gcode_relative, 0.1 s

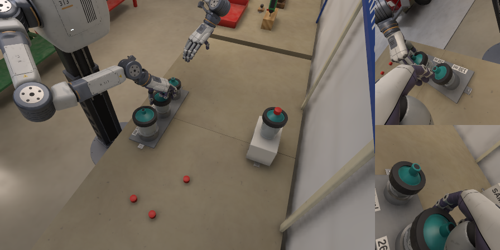R 466 74 1002, 1 1 -100, 52 86 2, 79, tips 1 -4 122, 27 89 126, 7 91 124, -10 42 57, -22 41 51. L 452 332 1092, 0 0 -100, 22 98 0, 96, tips 15 20 118, 21 -114 120, 4 -115 121, -12 -115 117, -28 -112 97. Base. Camera 1038 -412 1731, -41 47 -78, 76 65 -1

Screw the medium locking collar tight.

T1 G91 G1 X-0.1 Y0.0 Z0.9 A0.0 B-0.1 C0.2 S89.6
T1 M100 (thumb) 2.7 -4.2 -0.8
T1 M100 (index) -0.4 7.0 -0.8
T1 M100 (middle) -0.3 7.0 0.0
T1 M100 (ring) 0.5 -0.3 1.4
T1 M100 (little) -0.2 0.0 1.1
T2 G91 G1 X0.0 Y0.0 Z0.0 A0.0 B0.0 C0.0 S95.6
